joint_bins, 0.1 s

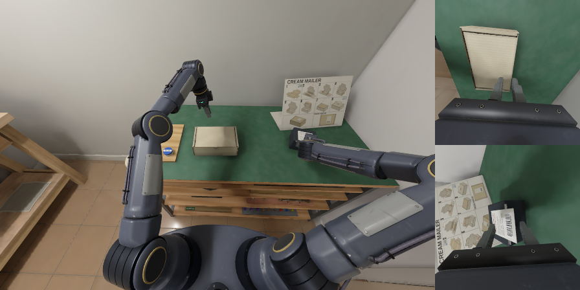R joints 50 33 41 111 -129 46 12, 553 -440 89, 66 -47 -59, -57 20 -80, 53. L joints -10 63 20 25 -24 94 -70, 659 67 188, 1 -24 -97, 100 4 0, 19. Torso joints 465. Base. Camera 51 1 655, 65 2 -76, 3 -100 0

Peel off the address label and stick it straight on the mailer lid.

128 128 128 128 128 128 128 39 128 128 128 128 128 128 128 43 128 128 128 128
